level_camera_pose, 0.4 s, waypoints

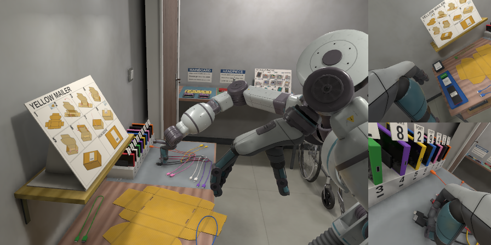R -108 826 1516, -10 99 -7, -17 6 98, 0, tips 24 48 134, 28 66 135, 9 54 93. L 153 346 538, 0 100 0, 100 0 -8, 119, tips 21 14 152, 30 -130 154, 6 -130 154. Base. Camera 825, 1 35 94, 100 -2 0
R473706629490599493483506598000t500500500i500500500m500500500 L538587385500600500600500492119t500500500i500500500m500500500 B500500500

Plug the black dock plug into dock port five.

R473707629491599493483506598000t502515492i503486492m500500497 L538586385500600500600500492119
